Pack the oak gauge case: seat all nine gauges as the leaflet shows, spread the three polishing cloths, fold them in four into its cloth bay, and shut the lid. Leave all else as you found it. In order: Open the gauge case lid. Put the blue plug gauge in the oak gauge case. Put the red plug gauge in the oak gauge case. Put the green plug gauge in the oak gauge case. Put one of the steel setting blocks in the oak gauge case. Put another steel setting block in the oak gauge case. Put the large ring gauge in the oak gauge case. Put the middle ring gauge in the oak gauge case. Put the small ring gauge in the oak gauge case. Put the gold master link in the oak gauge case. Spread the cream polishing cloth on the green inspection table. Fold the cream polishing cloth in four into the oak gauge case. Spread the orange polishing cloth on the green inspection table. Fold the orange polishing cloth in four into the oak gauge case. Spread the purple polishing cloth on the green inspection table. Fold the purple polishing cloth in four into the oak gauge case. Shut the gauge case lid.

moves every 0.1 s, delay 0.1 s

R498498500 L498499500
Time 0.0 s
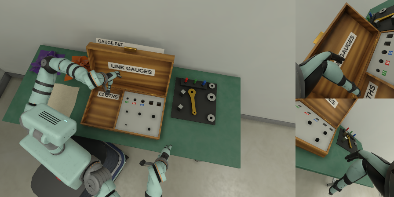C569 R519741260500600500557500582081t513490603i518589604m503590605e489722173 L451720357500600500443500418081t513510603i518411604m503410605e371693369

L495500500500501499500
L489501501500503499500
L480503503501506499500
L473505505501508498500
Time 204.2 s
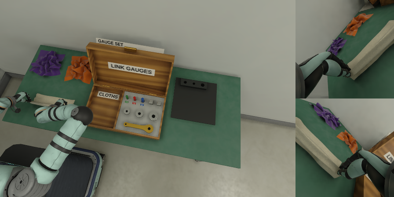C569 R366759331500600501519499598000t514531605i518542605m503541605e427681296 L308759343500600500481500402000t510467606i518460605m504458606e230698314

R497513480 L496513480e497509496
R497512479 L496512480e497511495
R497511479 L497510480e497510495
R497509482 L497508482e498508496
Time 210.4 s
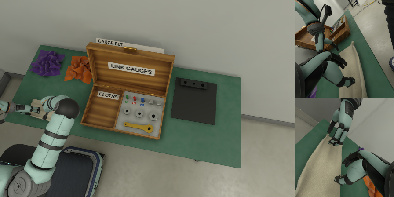C569 R348758335500600500417500556040t513513605i517565605m504566605e415663299 L322758323501600500402501479040t513487604i518435605m503434605e232683317

R486500510500485501500 L515501497500516500500
R486500509500485501500 L516500497500516500500
R487500508501485500500 L517500497500515500500
R490500507501487500500e474506503 L514500498500513500500
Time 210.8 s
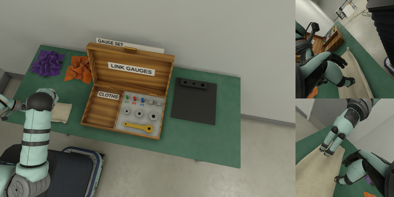C569 R341758339500600500406500535040t513513605i517565605m504566605e393655302 L328759322501600500400501503040t513487604i518435605m503434605e241679322

R493500504500491500500e485508503 L510500498501510500500
R496500502500494500500e494507502 L507499497501506500500
R497499500500497500500e498506502 L504499497500503500500
R499499499500499500500e500502500
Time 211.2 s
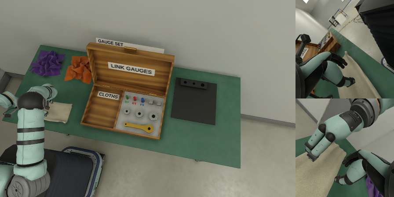C569 R338759342500600500402500520040t513513605i517565605m504566605e385657302 L333759322501600500402500518040t513487604i518435605m503434605e247679324

Re500501500
hold
hold
hold
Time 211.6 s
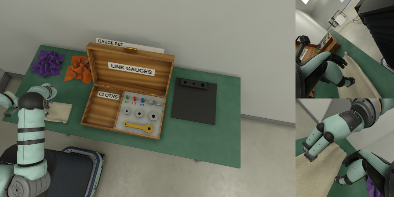C569 R337759342500600500402500519040t513513605i517565605m504566605e385658302 L333759322501600500402501519040t513487604i518435605m503434605e247679324

hold
R500503498 L500504499
R499509497e503512504 L500510498
R498515496e507518505 L499516498e502506502
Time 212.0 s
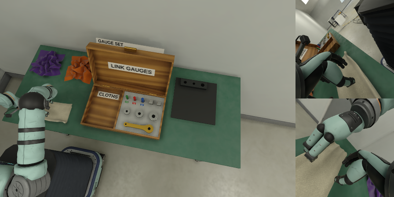C569 R337761342500600500402500519040t513513605i517565605m504566605e385659303 L333761321501600500402501519040t513487604i518435605m503434605e247680324

R498520495e506521505 L499520498e505513502
R499520496e503521505 L500520498e503517501
R500517498 L500517498e503515500
R500512498 L500511498
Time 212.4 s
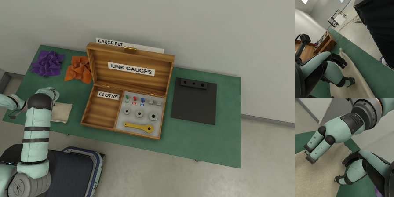C569 R336769341500600500402500519040t513513605i517565605m504566605e388666305 L333770321501600500402501519040t513487604i518435605m503434605e249685325

R500506499 L500506498
hold
hold
hold
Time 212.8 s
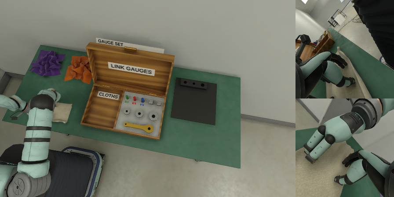C569 R336772341500600500402500519040t513513605i517565605m504566605e388670305 L332772321501600500402501519040t513487604i518435605m503434605e249688325

hold
R501499498t500503500i500497500m500497500 L501499499t500497500i500502500m500502500
Rt500506500i500495500m500495500 L501500499t500495500i500505500m500505500
Rm500495500 Lt500495500
R500499499t500505500i500495500m500495500 Lt500495500i500504500m500504500
Rt500505500i501496500m500495500 Li500504500m500504500
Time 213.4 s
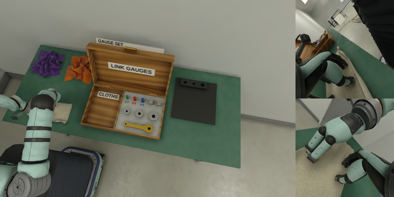C569 R336773341500600500402500519032t513517605i517561605m504562605e388670305 L333773321501600500402501519033t513484604i518438605m503438605e249688325

Rt500505500i501496500m500495500 Lt500496500i500504500m500504500
Rt500505500i500496500m500495500 Lt500496500i500504500m500504500
Rt500505500i500496500m500495500 Lt500496500i500504500m500504500
Rt500505500i500496500m500494500 Lt500496500i500504500m500504500
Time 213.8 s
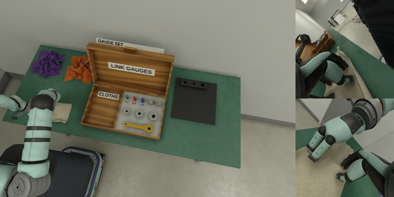C569 R336773341500600500402500519022t513522605i518557605m504556605e388670305 L332773321501600500402501519025t513480604i518443605m504443605e249688325

Rt500506500i500496500m500494500 Lt500496500i500504500m500504500
Rt500506499i500496500m500494499 Lt500496500i500504500m500504500
Rt500506499i500495500m500494499 Lt500496500i500504500m500504500
Rt500506500i500495500m500495500 Lt500495500i500505500m500505500
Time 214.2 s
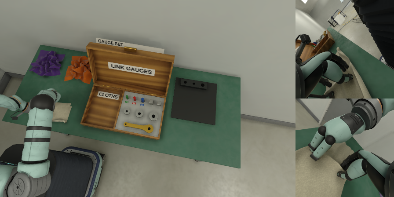C569 R336773341500600500402500519011t513528605i518552605m504549605e388670305 L332773321501600500402501519016t513476605i518447605m504447605e249688325

Ri500495500m500495500 Lt500495500i500505500m500505500
Rt500505500i500495500m500495500 Lt500495500i500505500m500505500
Rt500507500i500494500m500495500 Lt500495500i500505500m500505500
Rt500508499i500494500m500494500 Lt500495500i500505500m500505500
